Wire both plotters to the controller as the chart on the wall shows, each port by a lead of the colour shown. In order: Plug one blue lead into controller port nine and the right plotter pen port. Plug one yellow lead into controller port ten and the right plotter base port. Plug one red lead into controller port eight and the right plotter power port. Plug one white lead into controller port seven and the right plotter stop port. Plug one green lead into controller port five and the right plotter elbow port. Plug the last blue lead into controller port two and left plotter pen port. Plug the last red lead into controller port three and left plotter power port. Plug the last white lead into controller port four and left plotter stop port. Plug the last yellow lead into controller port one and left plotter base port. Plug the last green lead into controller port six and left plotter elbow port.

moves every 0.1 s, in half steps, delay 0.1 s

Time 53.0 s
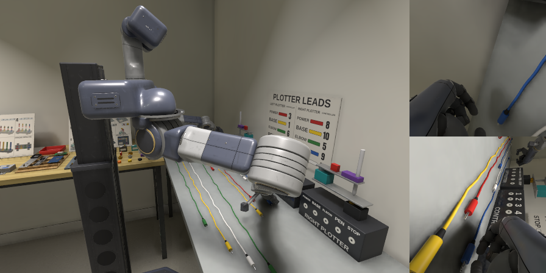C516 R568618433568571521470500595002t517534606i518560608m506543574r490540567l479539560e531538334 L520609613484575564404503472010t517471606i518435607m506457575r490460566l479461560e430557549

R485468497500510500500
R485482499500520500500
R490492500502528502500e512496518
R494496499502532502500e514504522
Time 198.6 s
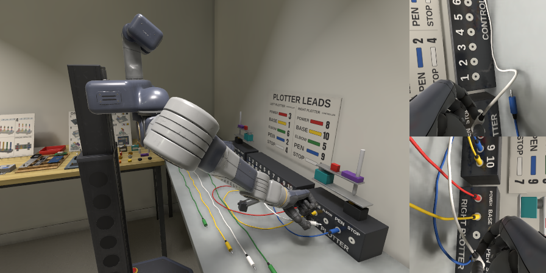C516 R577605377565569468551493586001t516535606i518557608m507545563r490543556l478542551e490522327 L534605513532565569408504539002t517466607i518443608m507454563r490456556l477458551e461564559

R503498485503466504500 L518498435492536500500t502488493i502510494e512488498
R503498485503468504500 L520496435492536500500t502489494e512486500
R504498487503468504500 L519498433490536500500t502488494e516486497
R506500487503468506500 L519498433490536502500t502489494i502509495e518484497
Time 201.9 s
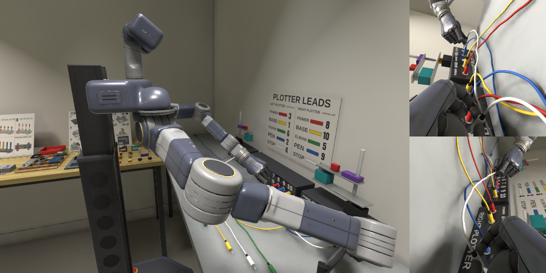C516 R591611365558577526469491595001t518535607i518557608m507545563r490543556l478542551e501548331 L564612451561579502474518595002t518465606i519443608m507454562r490457555l478458550e493547539

R507500507494490513500 L509498504497502517500
R505498505496492511500 L509496504497500515500
R501496504497496507500 L507492505497500507500
L501494504498500502500
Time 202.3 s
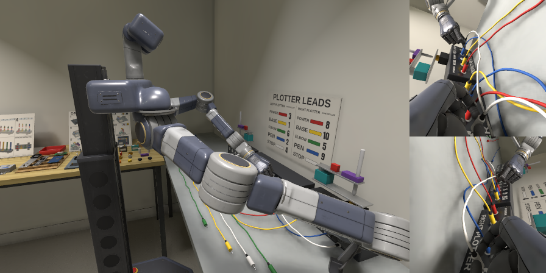C516 R593612366549583527464490593001t518535607i518557608m507545563r490543556l478542551e508547336 L567612452552585499473517595002t518465606i519443608m507454562r490457555l478458550e497531532

hold
L496500501
hold
hold
L496500501
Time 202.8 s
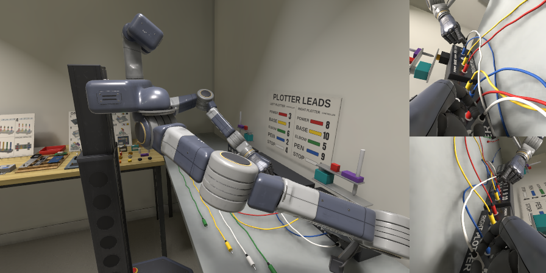C516 R593612366548583527464491593001t518534607i518557608m507545563r490543556l478542551e509547337 L567611452552586499473517595002t518465606i519443608m507454562r490457555l478458550e498528531

hold
L496500501
hold
hold
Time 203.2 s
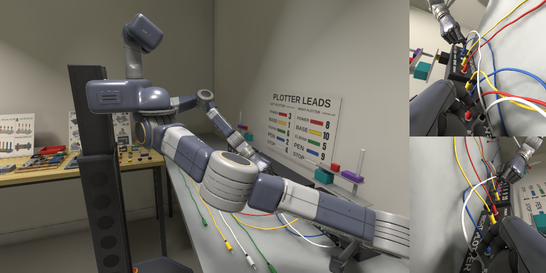C516 R593611366548583527464491593001t518534607i518557608m507545563r490543556l478542551e509547337 L566612452552586499473517595002t518465606i519443608m507454562r490457555l478458550e498529531

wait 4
R498498500498502500500 L498498500498500500500
R500498502 L500498502
R505498503t499511494 L505498503
R507498505 L507498503
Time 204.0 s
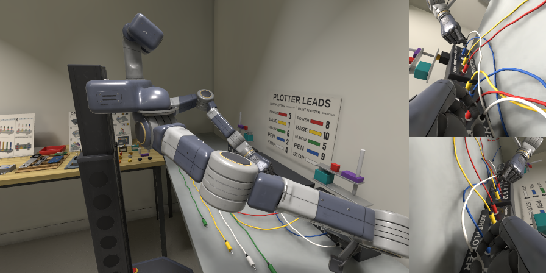C516 R593612366548584526465491593001t518534607i518557608m507545563r490543556l478542551e509546337 L567612452551586498473518595002t518465606i519443608m507454562r490457555l478458550e498528531

R505498505 L507498503
R505496505 L505498505
R505496505t501511494i502489493 L505498505
R503498506t501514493i503487492 Li501510494m500501501l500500501
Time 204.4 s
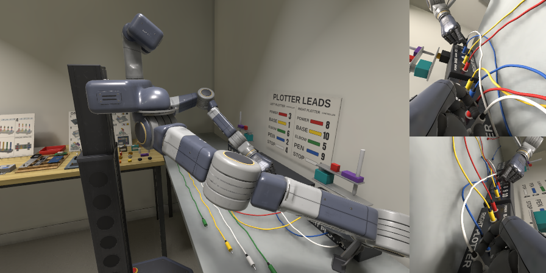C516 R595612366548584526465491593001t517535607i518557608m507545563r490543556l478542551e511547338 L569611452551586498473518595002t518465606i519443608m507454562r490457555l478458550e499527529

Rt501516491i503485490 Lt501488493i502512492r500500501
Rt502518490i504484489 Lt501485492i502513491
Rt502520488i504482487 Lt501483491i503515490
Rt502521487i504481486 Lt502481489i504517488
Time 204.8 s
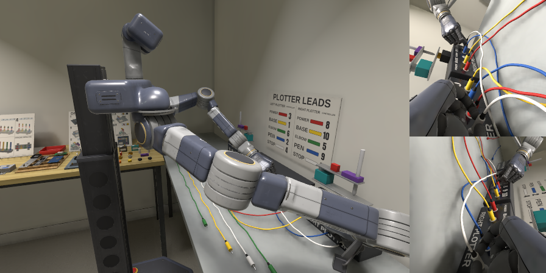C516 R595612366548584526465491593001t517535607i519557608m507545563r490543556l478542551e511547339 L569611452551586498474518595001t519466606i518443608m507455563r490457556l478458551e499526529

Rt502521486 Lt501480487i503518486
hold
Li504518487
L501500504502498498500
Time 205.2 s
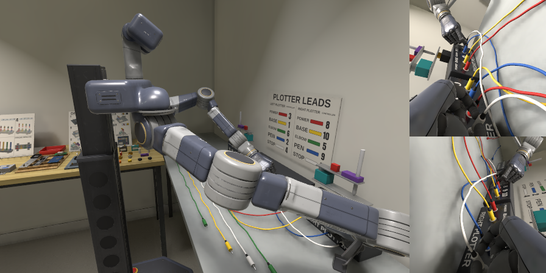C516 R595612366548584526465491593001t517535607i519557608m507545563r490543556l478542551e511547339 L569611452551586498473518595001t519465606i519443608m507455563r490457556l478458551e499526529

R503498506 L503500504501498496500
R505496507 L505500507501498494500
R505496507 L508500509503498493500
R507498507 L510500510
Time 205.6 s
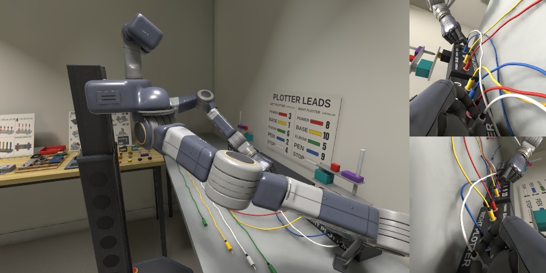C516 R595611366548584526465491593001t517535607i519557608m507545563r490543556l478542551e512547339 L569611452554584499473518595001t519465607i518443608m507455563r490457556l478458551e498530531

R505498507 L510500510502500498500
hold
R503498506 L508500509
L508500509500498498500
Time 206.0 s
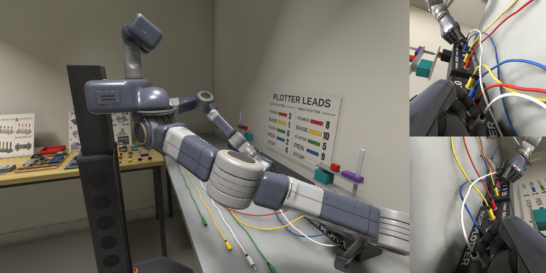C516 R596611367548584526465491593001t517535607i519557608m507545563r490543556l478542551e512547340 L570611453555583500474518595001t519465607i519443608m507455563r490457556l478458551e498531531

hold
hold
R501498504t501516490i503485490 L501500504t500484490i503514491
R496498501t500506497i501494497 L496500501500500500500t500494497i501505497
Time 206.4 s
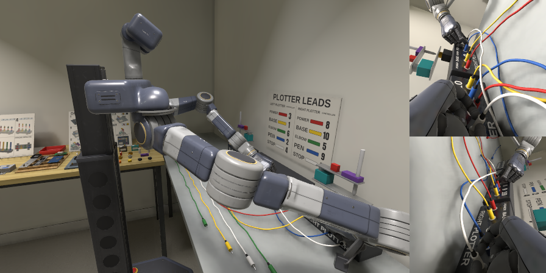C516 R596611367548584526465491593001t517535607i519557608m507545563r490543556l478542551e513547340 L570611453555583499474518595001t519465607i519443607m507455563r490457556l478458551e498532532

R492498500500502500500t500499500i500501500 L489500498t500501500i500499500
R485500499500506500500t500498500i500502500 L483500497500498502500t500502500i499498500
R479502496500508500500t500496501i499504500 L472502493499496504500t501504501i500497500
R475502495500508500500t500496500 L468502492t501504501i500497500
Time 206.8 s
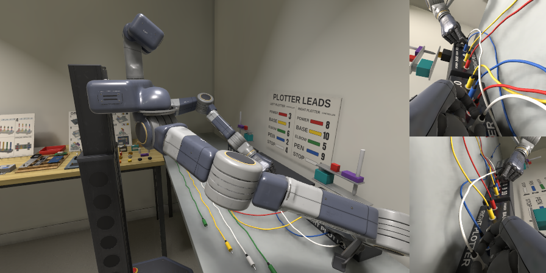C516 R595612367549584525467491594003t517534607i519558608m507545563r490543556l478542551e510547338 L569612453555584500473518595003t519466607i518442608m507455563r490457556l478458551e497534533

R483500497t500498500i499504500m500500501r500500501l500500501 L481500496t500502500i500497500m500500501r500501501l500501501
Rt500501499m500499505r500499502l500500503 L494500499t499500499m500501505r500502503l501502503
R498498502i500501499m500500506r500498506l500499503 Lt498499499m500502507r500503504l501502505
Rm500500506r500499504l501498505 Lm500502508r500502506l501501503
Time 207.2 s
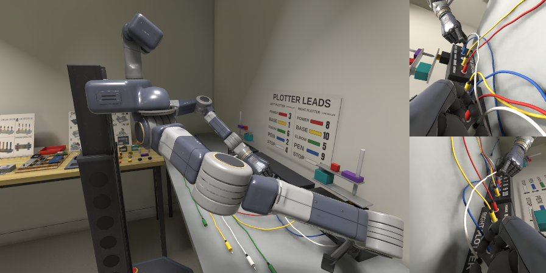C516 R592612366550584523471491595008t517530607i518562608m507545563r490543557l478542552e506546334 L565612451554584500471518594008t520470607i518439608m507455563r490457557l478458552e496537535

Rm500500506l500499503 Lt499499500m500500506r500500504l501502503
Rm500499505r500500502l500500503 L498496502m500499504r500500504l501501503
Rm500500502l500500502
Rm500500502r500500502 L498496502r500500502
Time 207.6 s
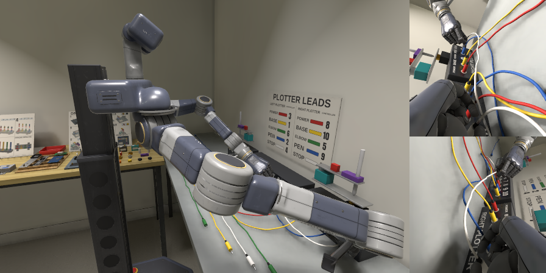C516 R592612366549584523471491595006t517532606i518562608m507544571r490541561l478540556e506546334 L565612451554584500471518594006t518469607i518438608m507457572r490460563l479461556e496537535

Rr500500502l500500501 Lm500500501r500500502l500500502
Rl500500501
Rr500500502
hold
Rr500499501l501499501
Rr500499501
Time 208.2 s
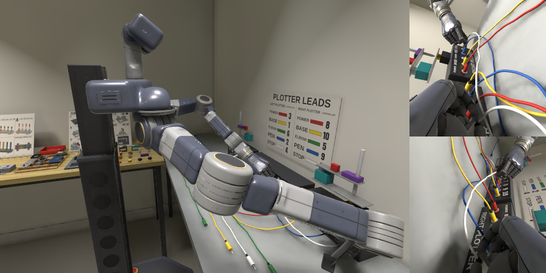C516 R592612366549584523470491595006t517532606i518562608m507544574r490540566l479539560e506546334 L565612451554584500471518594006t518468607i518438608m507457574r490460566l479461560e496536535

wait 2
Rt500505500i500495500 Lt500495500i500505500
hold
Li501505500
Ri501495500 Li501505500
Lt500499500i501505500
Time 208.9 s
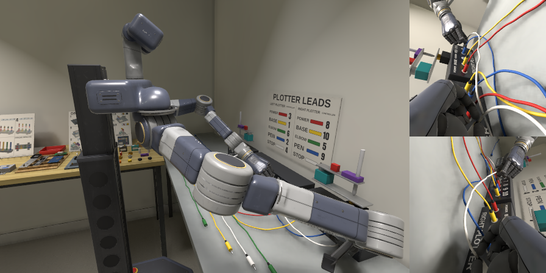C516 R592612366550584523470491595000t517536606i518558608m507544574r490540566l479539560e506546334 L565612451554584500471518594000t518464607i519443608m507457574r490460566l479461560e496536535

Rt500501500i500495500 Lt500499500i500505500
Rt501501498i501497498 L498498502t500498498i500504498
Rt502510494i502489493m500500497r500500498l500500498 Lt501488492i502512492m500500497r500500497l500500498
Rt503518489i504483488r500500497 Lt502480487i504518486l501500497
